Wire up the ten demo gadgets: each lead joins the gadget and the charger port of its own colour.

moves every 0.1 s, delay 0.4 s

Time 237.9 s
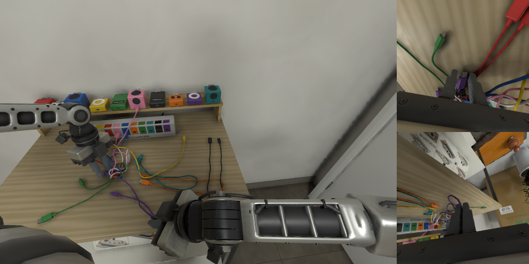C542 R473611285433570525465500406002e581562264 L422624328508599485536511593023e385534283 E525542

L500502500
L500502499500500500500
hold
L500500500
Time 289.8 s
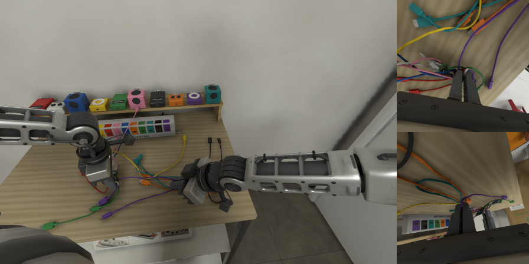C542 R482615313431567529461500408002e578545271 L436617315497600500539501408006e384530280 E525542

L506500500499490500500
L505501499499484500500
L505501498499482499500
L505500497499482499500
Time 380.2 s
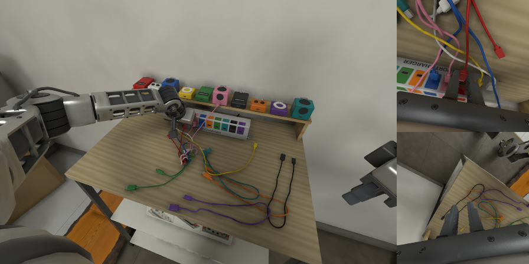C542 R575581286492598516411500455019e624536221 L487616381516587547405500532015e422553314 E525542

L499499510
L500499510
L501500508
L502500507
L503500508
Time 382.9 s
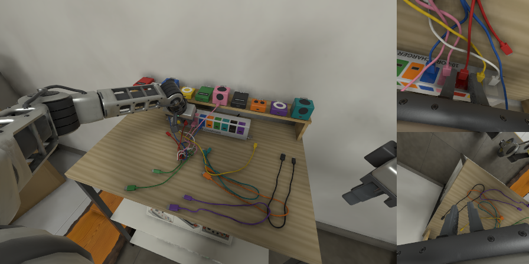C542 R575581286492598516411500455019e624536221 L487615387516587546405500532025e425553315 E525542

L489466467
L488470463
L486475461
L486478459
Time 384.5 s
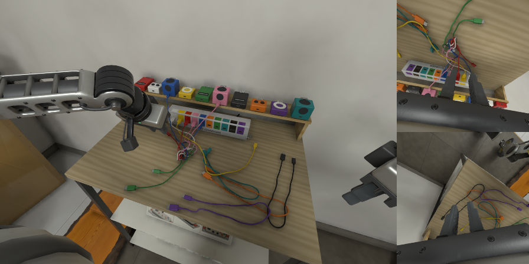C542 R575581286492598516411500455019e624536221 L472586340516587547405500532025e394537295 E525542

B500500475
R501500499500501500500 L501500500 B500500458
B500500444
L501500500 B500500436
B500500435
B500500439
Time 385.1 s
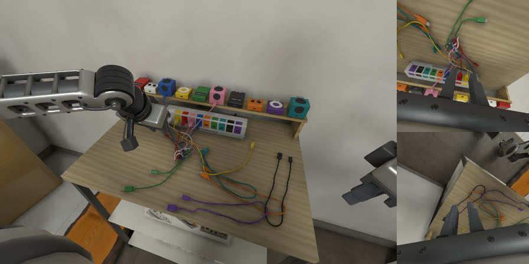C542 R575581286492598516411500455019e624536218 L472586340516587546405500532025e395537297 E525542

B500500448
B500500462
B500500479
L499500500
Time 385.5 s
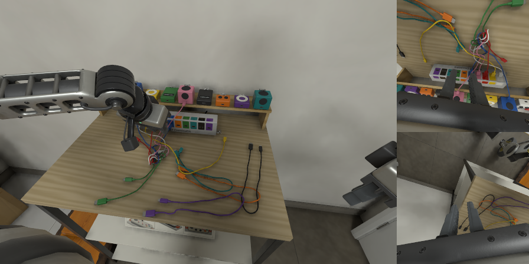C542 R575581286492598516410500455019e624536218 L472586340516587546405500532025e396538298 E525542

R499500501 L498500500
hold
hold
hold
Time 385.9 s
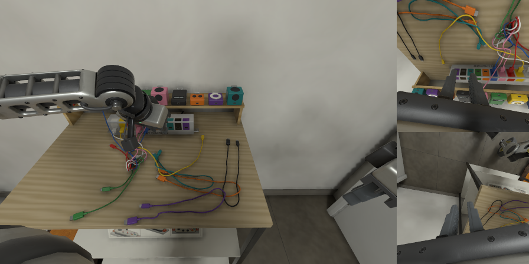C542 R575581286492598516411500455019e624536221 L472586340516587547405500531025e394538296 E525542

L490502504500495500500
L477504509500488500500
L463505514500478500500
L454507518500471500500
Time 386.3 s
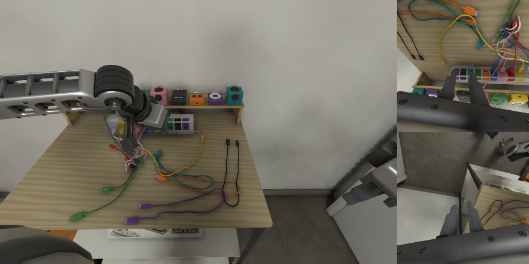C542 R575581286492598516410500455019e624536221 L472586340516587547405500532025e393537295 E525542

L449508519500468500500
L447508519500467500500
L447508519501467501500
L448509518501467501500
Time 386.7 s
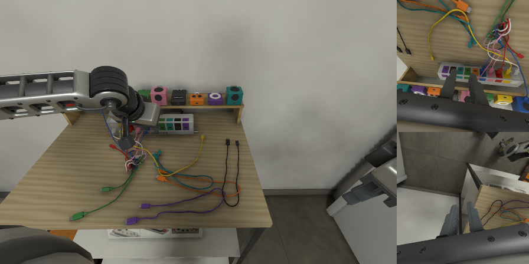C542 R575581286492598516410500455019e624536221 L460587345504587549400500508025e390536291 E525542

L448511517500467500500
L451513516500468500500
L460519513500475501500
L472525509500483501500
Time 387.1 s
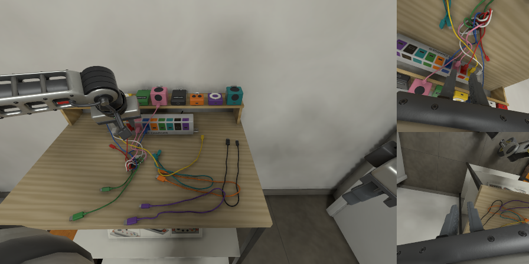C542 R575581286492598516410500455019e624536221 L437591353480587546408500460025e388535288 E525542

L485523505500491500500
L494518502
L499509501501500500500
hold
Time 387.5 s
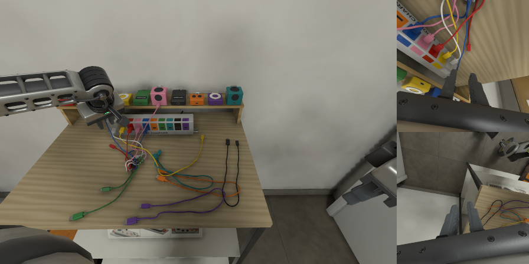C542 R575581286492598516410500455019e624536221 L418598359463587533433500426025e390537290 E525542

hold
hold
L500507497500498500483
L500515494500496500500
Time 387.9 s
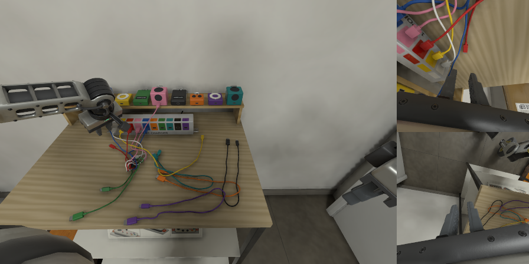C542 R575581286492598516410500455019e624536221 L415605360461587532437500423025e390538291 E525542

L500524494500493500500
L500529495500490500500
L500529497500492500500
L500525498500495500500
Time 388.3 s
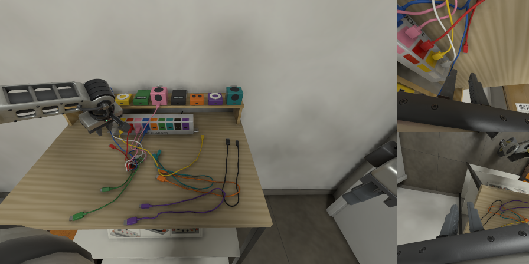C542 R575581286492598516410500455019e624536221 L415607359461587531438500421009e390539291 E525542

L500518499e505505505
L501511500e504500505
L503505505e505503505
L505501509e506504506
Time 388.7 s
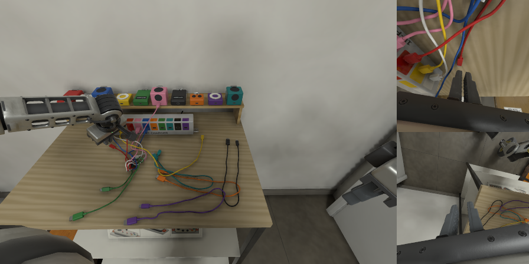C542 R575581286492598516410500455019e624536221 L415618357457587526448500415006e393544294 E525542

L504500506
L502499503
hold
hold
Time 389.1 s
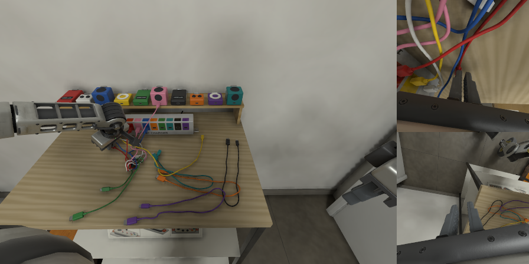C542 R575581286492598516410500455019e624536221 L416623359457587526449500414006e396545297 E525542

hold
L500500500500500500512
hold
hold
hold
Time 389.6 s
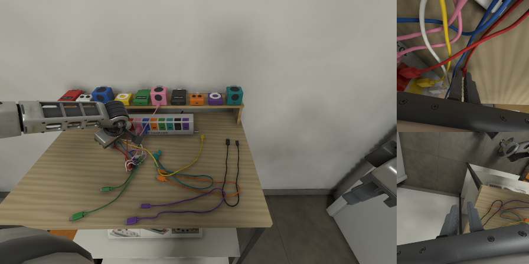C542 R575580286492598516410500455019e624536221 L417622360457587526449500414006e396545297 E525542

hold
hold
L500501500
L500503500
L500506500
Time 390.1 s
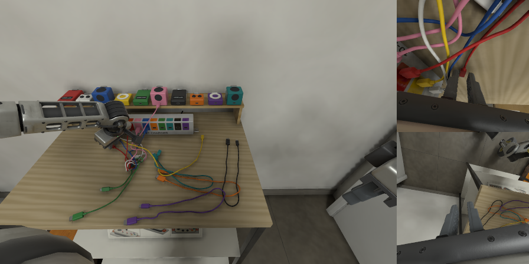C542 R575580286492598516410500455019e624536221 L417622360457587526449500414018e396545297 E525542

L500506500
L501504500
hold
L500501500
hold
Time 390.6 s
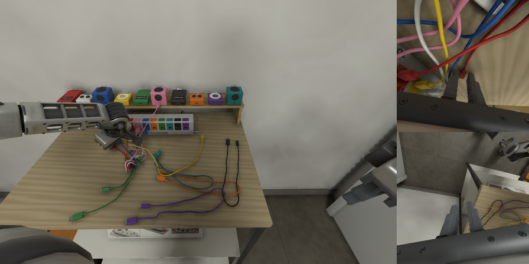C542 R575580286492598516410500455019e624536221 L417624360457587526449500414018e396546297 E525542

hold
L500500500500500500482
hold
hold
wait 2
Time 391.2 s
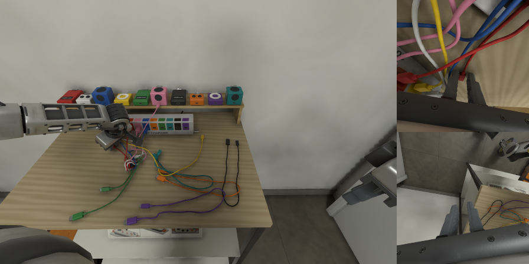C542 R575580286492598516410500455019e624536221 L417625360457587526449500414018e397546297 E525542

hold
L492497494500495500500
L482493488500490500500
L473491481500485500500
L467490475499481500500
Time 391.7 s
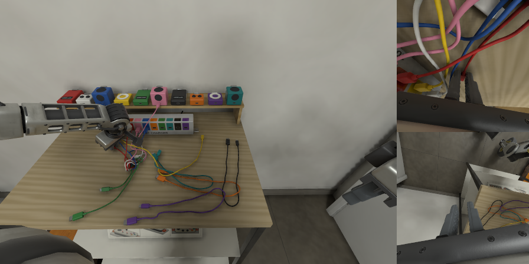C542 R575580286492598516410500455019e624536221 L417625360457587526449500414011e397546297 E525542

L464490472499479500500
L464490472500480500500
L465491473500481500500
L465493472500482500500
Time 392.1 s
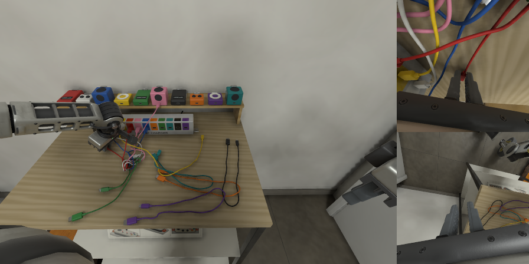C542 R575580286492598516410500455019e624536221 L408622354454587518464500407011e392542292 E525542

L465494472500483500500
L466494472500485500500
L470495475499488501500
L474497478499491501500
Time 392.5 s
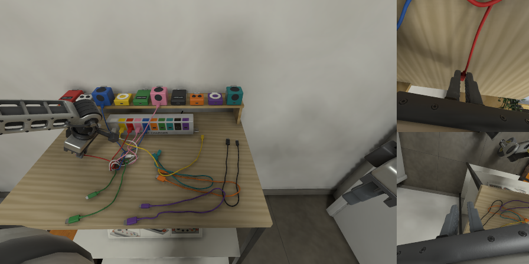C542 R575580286492598516410500455019e624536221 L393618342451587504493500400011e386535284 E525542

L480498484500493500500
L486499488500496500500
L493499494
hold
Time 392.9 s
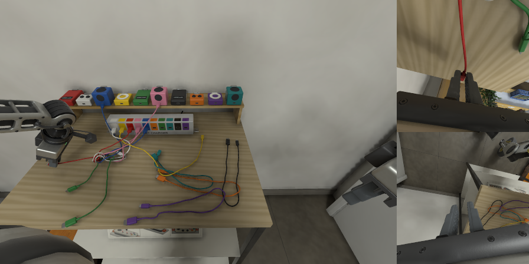C542 R575580286492598516410500455019e624536221 L379615330450587493513500401011e382529277 E525542

hold
hold
hold
hold
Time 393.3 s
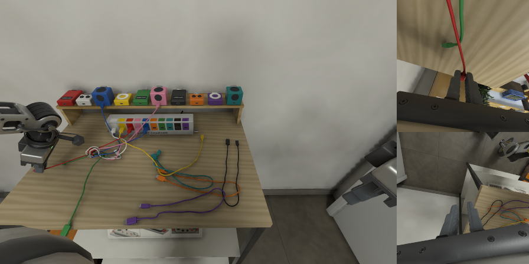C542 R575580286492598516410500455019e624536221 L375615326451587491518500402011e381527275 E525542

hold
L498500499
L497500498
L495500497
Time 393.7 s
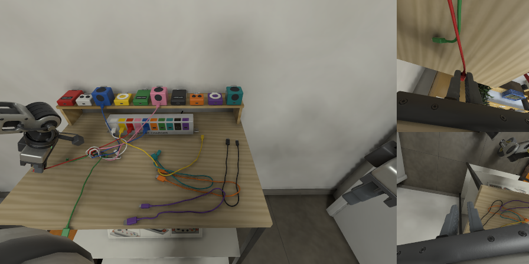C542 R575580286492598516410500455019e624536221 L375615326451587491518500402011e381527275 E525542

L494500496
L494500496499499501500
L494500496
L493500495
L492500495
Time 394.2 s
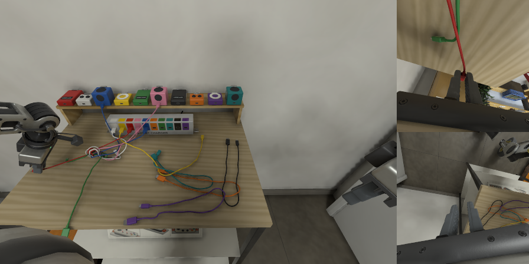C542 R575580286492598516410500455019e624536221 L374615325451587491518500402011e381526274 E525542

L492500494
L492500495
L493500495
L493500495500499501500
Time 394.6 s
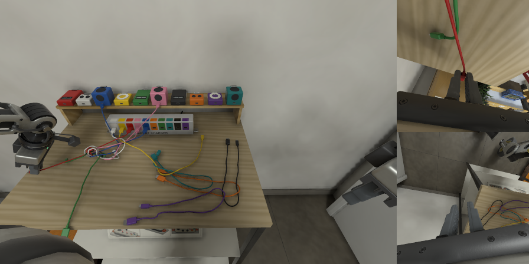C542 R575580286492598516410500455019e624536221 L372615324451587491519500402011e381525273 E525542

L493500495
L495500496
L495500496
L494500496
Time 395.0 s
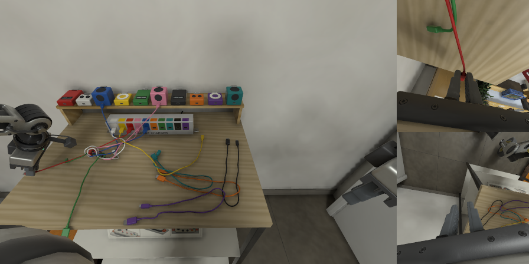C542 R575580286492598516410500455019e624536221 L370614322451587490520500402011e381524272 E525542

L494499496499499500500
L494499496
L494500496
L493500496
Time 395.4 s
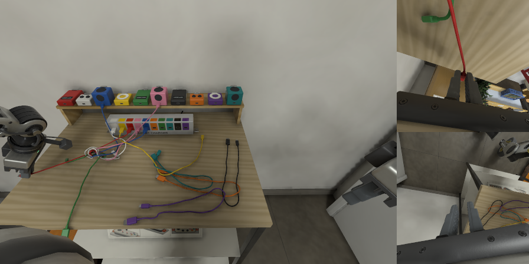C542 R575580286492598516410500455019e624536221 L368615321451587490520500402011e380523270 E525542

L493500496
L494500495500499501500
L494500495
L493499495e498501494
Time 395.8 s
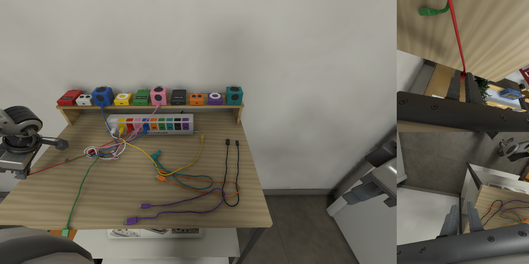C542 R575580286492598516410500455019e624536221 L366614320452587489521500402011e380522269 E525542

L492499495e498502494
L492500495e499499496
L492500495e500498499
L492499495499499501500
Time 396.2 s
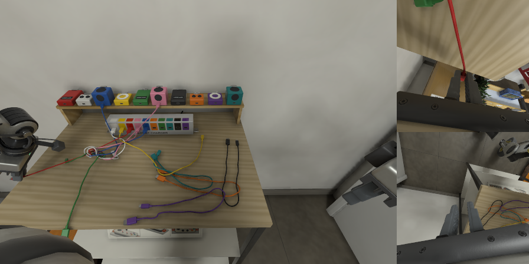C542 R575580286492598516410500455019e624536221 L364614318452587489522500402011e380522268 E525542

L492500494
L492500494
L491500494
L494500496
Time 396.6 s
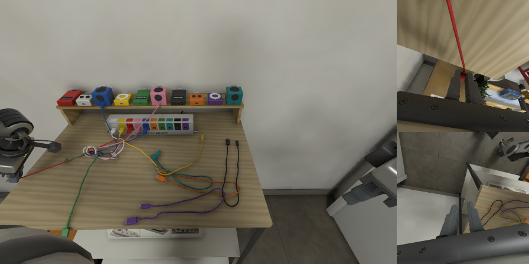C542 R575581286492598516410500455019e624536221 L362614317452587490522501402011e379521267 E525542

L495500497
L495499497
L495500497500499500500
L497500497
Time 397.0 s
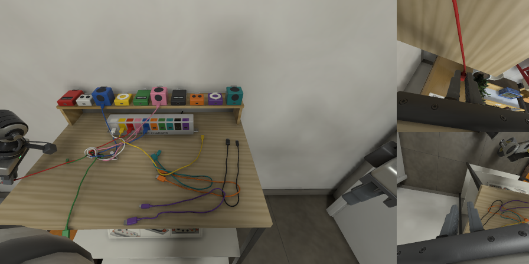C542 R575581286492598516410500455019e624536221 L359614315451587489523500403011e380520266 E525542

L498500498
hold
hold
hold
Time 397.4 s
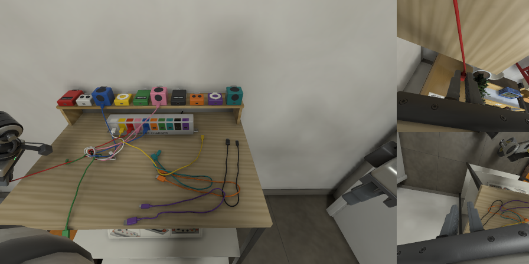C542 R575581286492598516410500455019e624536221 L357614314452587488524500403011e379520265 E525542

L498500499
L497500498
L496500498
L495500497500501500500
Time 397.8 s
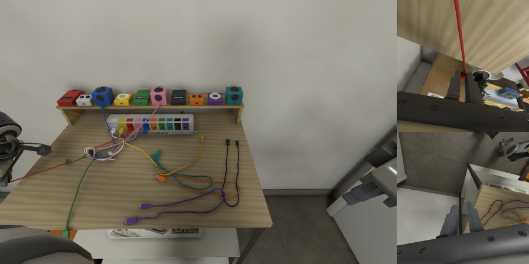C542 R575581286492598516410500455019e624536221 L357614313452587488524500403011e379520265 E525542

L494500497
L494500497499502501500
L494500497
L494500496
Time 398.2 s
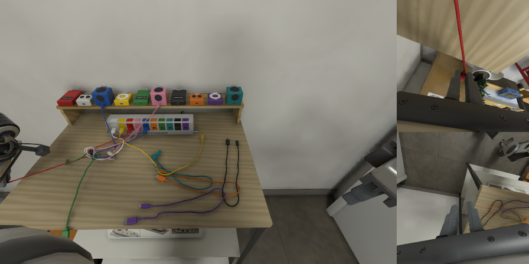C542 R575581286492598516410500455019e624536221 L356614313452587489523500403011e379519264 E525542

L493500496500501500500
L493500496500502500500
L493500496
L492500495499501501500
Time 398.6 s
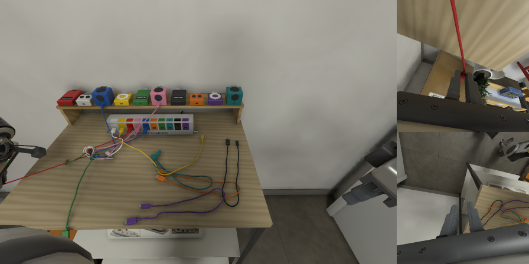C542 R575581286492598516410500455019e624536221 L354614312451587489522500402011e379518263 E525542

L492500495499501501500
L492500495500502501500
L492500495
L492500495499501501500
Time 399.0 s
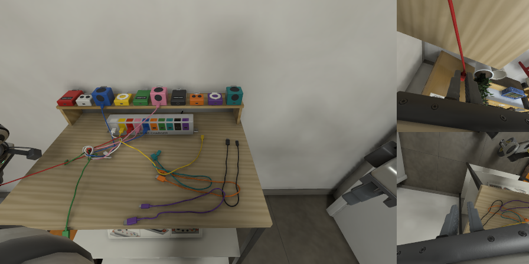C542 R575581286492598516410500455019e624536221 L352614311452587490520500402011e379518262 E525542

L491500495499501501500
L491500495499501501500
L491500495499501501500
L491500494499502501500
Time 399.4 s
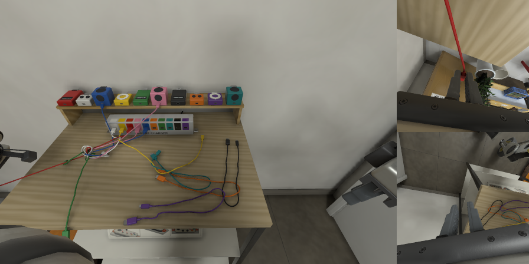C542 R575581286492598516410500455019e624536221 L350614309452587492517500402011e379517261 E525542

L490499494
L490499494499501502500
L500500500500500500500
L502501500499500501500
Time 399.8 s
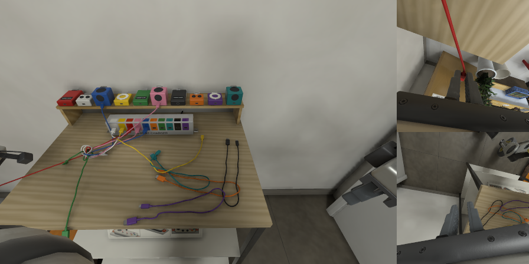C542 R575581286492598516410500455019e624536221 L348614308452587493515500401011e379516260 E525542

hold
hold
hold
L497500499
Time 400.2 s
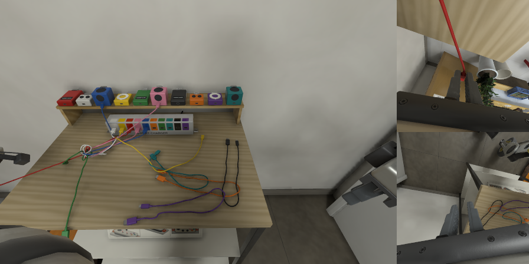C542 R575581286492598516410500455019e624536221 L348614308452587493514500401011e379516260 E525542

hold
L498499498
L500498496499501502500
L501497494
L501497494
L501497495500499501500
L501497495500499502500
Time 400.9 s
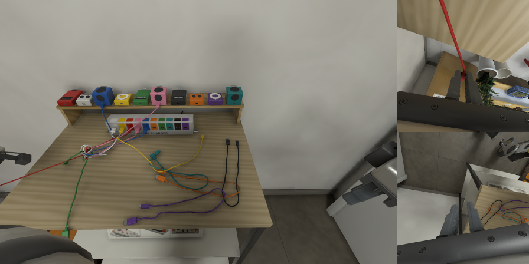C542 R575581286492598516410500455019e624536221 L348614308451587493514500401011e379515260 E525542

L501496495
L501496495
L501497495499500501500
L501497494499500502500
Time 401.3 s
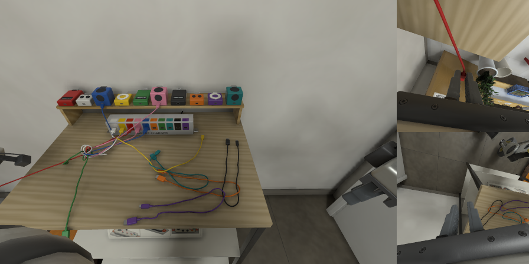C542 R575581286492598516410500455019e624536221 L350612307450586493514501401011e379514259 E525542

L501497495499499502500
L501496495
L502497495
L502497495499500502500
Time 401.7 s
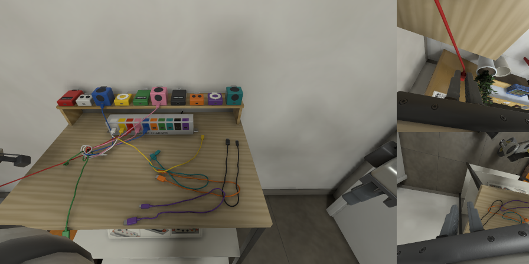C542 R575581286492598516410500455019e624536221 L351611305449586493514500401011e380513258 E525542

L501497495
L501496495500499502500
L501496495500499502500
L501496495
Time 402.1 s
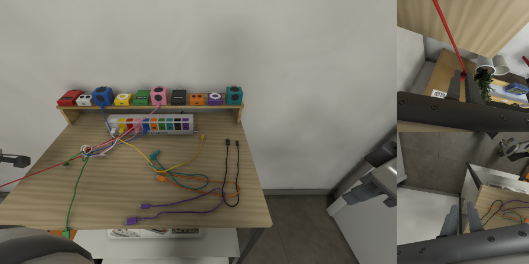C542 R575581286492598516410500455019e624536221 L352610303448585492515500401011e380511257 E525542

L501497495499500502500
L502497495
L502496494
L501496494499499502500
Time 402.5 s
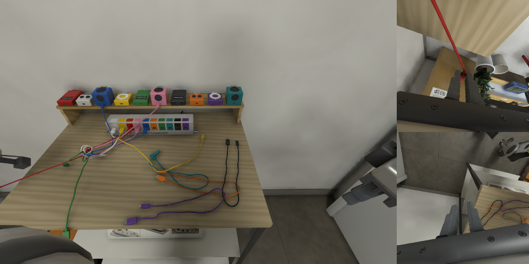C542 R575581286492598516410500455019e624536221 L353608302446584492515500401011e380510255 E525542

L501496495
L501497495
L500496495499500502500
L501496494
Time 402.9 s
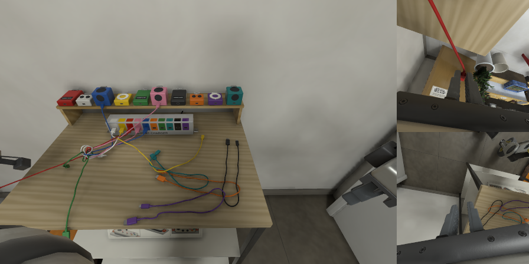C542 R575581286492598516410500455019e624536221 L355607300445583492516500401011e380509254 E525542

L501496494499499502500
L500496495
L500496495
L501496494499499502500
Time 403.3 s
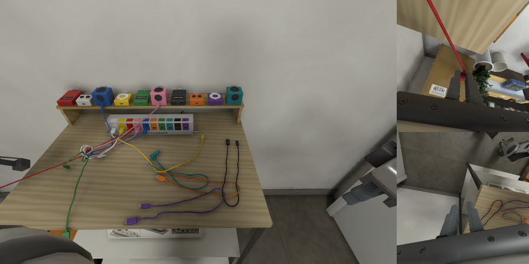C542 R575581286492598516410500455019e624536221 L356605299444582491516500401011e381508253 E525542

L501496494
L500496494
L500496494
L500496494499500502500
